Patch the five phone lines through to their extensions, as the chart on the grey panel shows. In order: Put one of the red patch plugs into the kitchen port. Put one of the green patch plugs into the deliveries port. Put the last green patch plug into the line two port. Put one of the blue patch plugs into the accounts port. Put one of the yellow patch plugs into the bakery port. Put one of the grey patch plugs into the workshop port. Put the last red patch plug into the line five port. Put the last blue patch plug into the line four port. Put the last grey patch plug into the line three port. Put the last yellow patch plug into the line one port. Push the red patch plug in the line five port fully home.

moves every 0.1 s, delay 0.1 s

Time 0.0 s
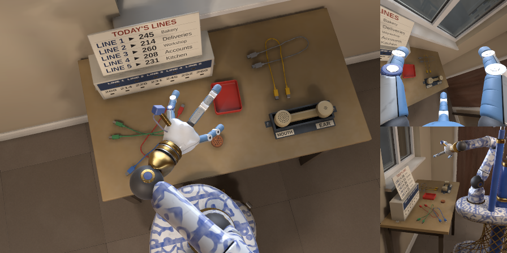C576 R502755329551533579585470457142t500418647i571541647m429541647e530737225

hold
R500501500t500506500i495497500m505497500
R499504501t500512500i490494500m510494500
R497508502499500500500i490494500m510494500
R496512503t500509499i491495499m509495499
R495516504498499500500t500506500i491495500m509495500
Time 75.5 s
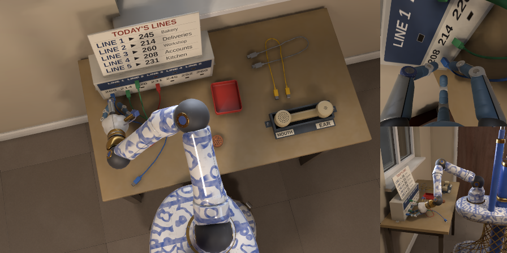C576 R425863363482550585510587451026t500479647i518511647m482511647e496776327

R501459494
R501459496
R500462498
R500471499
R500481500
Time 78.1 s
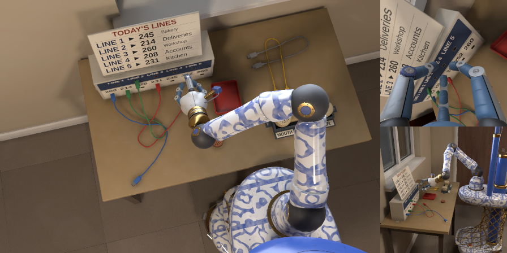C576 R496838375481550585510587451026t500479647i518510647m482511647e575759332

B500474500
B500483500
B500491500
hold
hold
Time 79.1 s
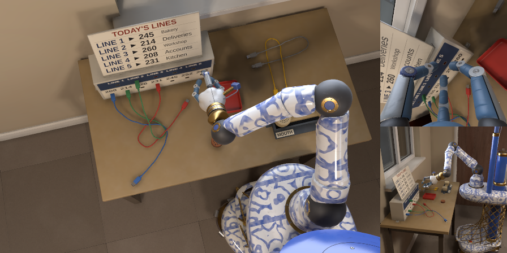C576 R506838376481551584511586451026t500479647i518510647m482511647e584758333

R508495489497492499500
R512496487495488498500
R518500488492482496500
R523504489490476495500
R528508490489472493500
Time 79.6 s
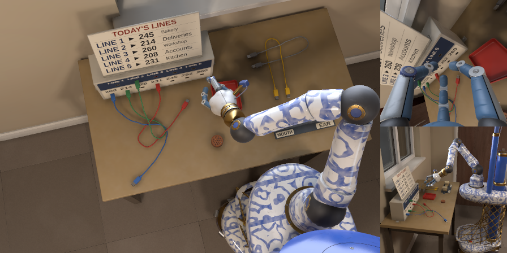C576 R514838370462561569530579447027t500479647i518510647m481511647e603750324

R530511492489470491500
R529513494490468491500
R527513497492468492500
R526510502494468493500e463477474
R527508505496467493500e472491495
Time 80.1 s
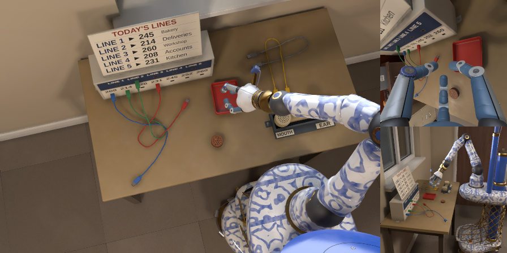C576 R528845366443577529569564466027t500479647i518510647m481511647e605739307

R529511505497466493500
R528513506498465493500
R527513508500465494500
R525513509501466495500
R525513510500466496500
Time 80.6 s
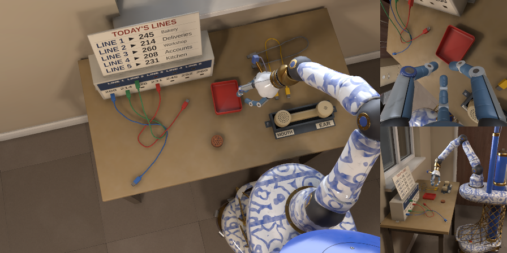C576 R543852368446583489582555517027t500479647i518510647m481511647e605746319

R525513511500466497500
R524513512501465498500
R523513513501465499500
R522514516499466500500
R522514518498466501500e496540531
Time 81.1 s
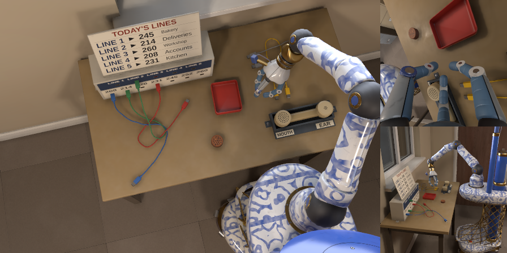C576 R558859374466585459554553565027t500479647i518510647m481511647e605763335

R521514521496466501500e491546530
R520515522495467502500
R518516521494469502500
R516516517493471501500
R511516510494475500500
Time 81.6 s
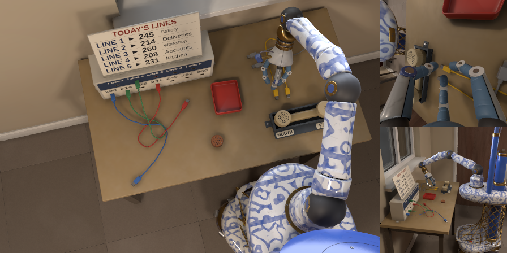C576 R570867384495578438507562578027t500479647i518510647m481511647e597789350

R507516504496481500500
R505512500498487500500
R502508498499492499500
R500504498
R499501499500499500500
